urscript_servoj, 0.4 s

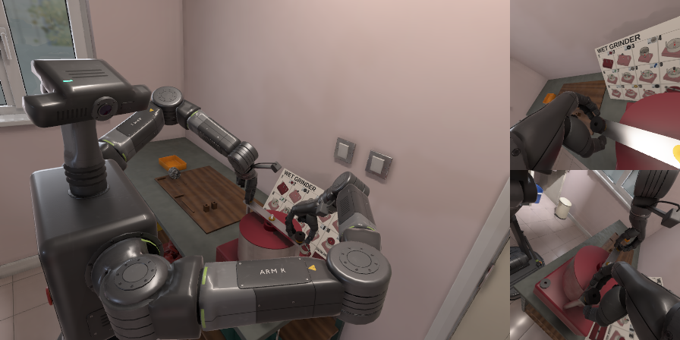R joints 96 35 -93 77 128 -75 -65, 492 -116 287, -1 0 -100, -22 98 0, 38, tips 16 19 124, 24 73 126, 6 73 125, -10 42 59, -22 40 53. L joints 119 24 -118 104 79 -87 120, 490 137 288, 0 0 -100, -72 -69 0, 39, tips 15 -20 124, 24 -73 125, 7 -73 125, -10 -42 59, -22 -40 53. Torso joints 383. Base. Camera -61 -550 812, 58 70 -43, 79 -60 8
servoj([1.6830, 0.6187, -1.6292, 1.3382, 2.2367, -1.3049, -1.1423]) # right
rq_move(153) # right
set_thumb([0.016, 0.019, 0.124]) # right
set_index([0.024, 0.073, 0.126]) # right
set_middle([0.006, 0.073, 0.125]) # right
set_ring([-0.010, 0.042, 0.059]) # right
set_little([-0.022, 0.040, 0.053]) # right
servoj([2.0694, 0.4128, -2.0673, 1.8144, 1.3821, -1.5160, 2.0987]) # left
rq_move(152) # left
set_thumb([0.015, -0.020, 0.124]) # left
set_index([0.024, -0.073, 0.125]) # left
set_middle([0.007, -0.073, 0.125]) # left
set_ring([-0.010, -0.042, 0.059]) # left
set_little([-0.022, -0.040, 0.053]) # left
set_torso([0.383])
set_base([0.000, 0.000, 0.0000])

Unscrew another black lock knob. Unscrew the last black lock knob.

servoj([1.8991, 0.7648, -1.9000, 1.7159, 1.9122, -0.8061, -0.1970]) # right
rq_move(154) # right
set_thumb([0.015, 0.020, 0.124]) # right
set_index([0.024, 0.074, 0.126]) # right
set_middle([0.006, 0.072, 0.125]) # right
set_ring([-0.010, 0.040, 0.065]) # right
set_little([-0.021, 0.039, 0.059]) # right
servoj([2.0830, 0.6623, -2.0722, 1.9681, 1.2088, -1.0952, 1.4417]) # left
rq_move(153) # left
set_index([0.023, -0.073, 0.125]) # left
set_ring([-0.010, -0.040, 0.066]) # left
set_little([-0.021, -0.039, 0.059]) # left
set_base([0.000, 0.000, -0.0006])
